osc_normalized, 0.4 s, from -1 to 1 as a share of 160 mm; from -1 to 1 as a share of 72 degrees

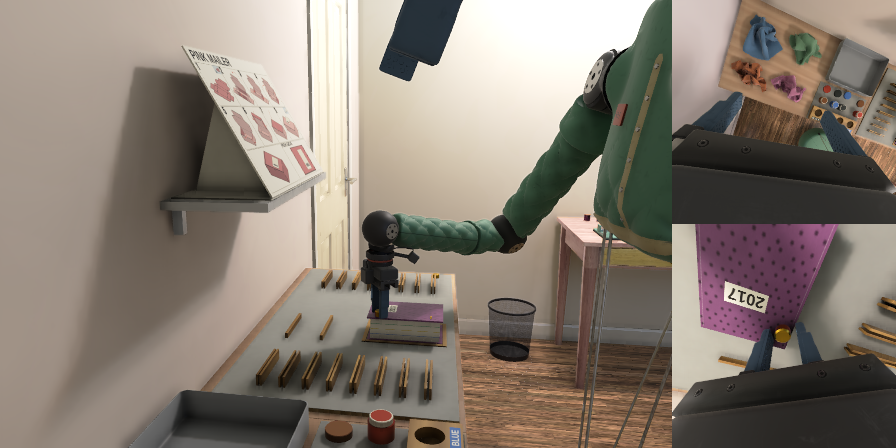R 610 -227 86, 0 0 -100, -43 90 -1, 33. L 586 762 604, 36 2 -93, 4 -100 0, 110. Base. Camera 599 1050 573, 9 -97 -21, -100 -9 -1

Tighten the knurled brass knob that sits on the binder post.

[0.005, -0.004, -0.001, 0.001, 0.003, 0.474, 0.41, 0.003, -0.001, -0.001, 0.000, 0.000, 0.000, -1.00, 0.000, 0.000, 0.000]
